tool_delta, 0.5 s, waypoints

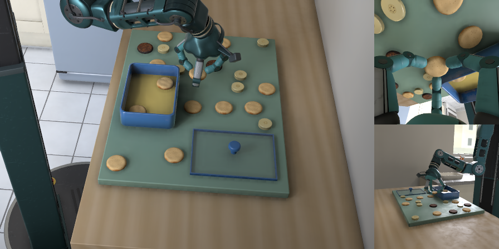R 62 858 1008, -7 99 8, -92 -3 -38, 37, tips 0 -27 136, 23 13 137, -23 14 137. Base. Camera 1829, 3 72 70, 100 -4 0

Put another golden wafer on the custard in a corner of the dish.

R456599485492478516485t500503498i495497497m505497497 B500500500
